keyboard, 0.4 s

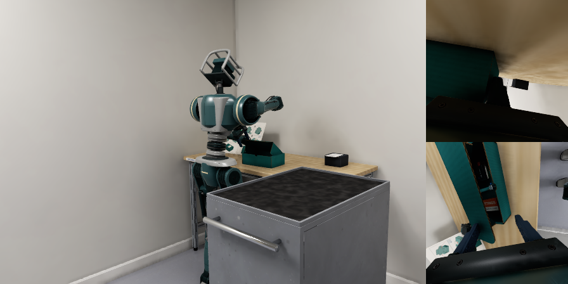R 211 357 2407, 36 86 35, -61 50 -61, 76. L 353 484 2576, 53 46 -71, 80 0 59, 0. Base. Camera 533, 0 14 99, 100 3 0

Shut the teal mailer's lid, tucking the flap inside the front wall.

R> d6 r11 w2 k9 j8 x28
